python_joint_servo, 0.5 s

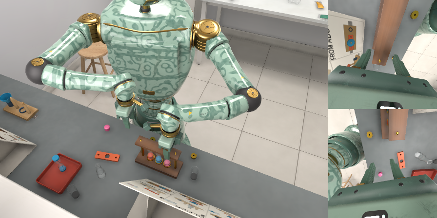R joints 103 20 -102 121 115 -96 47, 362 -39 177, 1 -1 -100, 99 -12 1, 42. L joints 80 37 -79 110 113 -116 4, 459 146 150, 1 1 -100, -97 26 0, 62. Torso joints 274. Base. Camera 989 220 1002, -65 -12 -75, -15 99 -2
right.servo_j([1.793, 0.342, -1.775, 2.109, 2.011, -1.679, 0.824])
right.gripper.move(0.042)
left.servo_j([1.396, 0.648, -1.377, 1.918, 1.965, -2.022, 0.077])
left.gripper.move(0.062)
torso.move(0.274)
base.move(0.000, 0.000, 0.000)

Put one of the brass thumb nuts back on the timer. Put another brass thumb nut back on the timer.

right.servo_j([1.716, 0.134, -1.741, 2.010, 1.992, -1.731, 0.521])
left.servo_j([1.421, 0.927, -1.410, 2.168, 1.980, -1.957, 0.584])
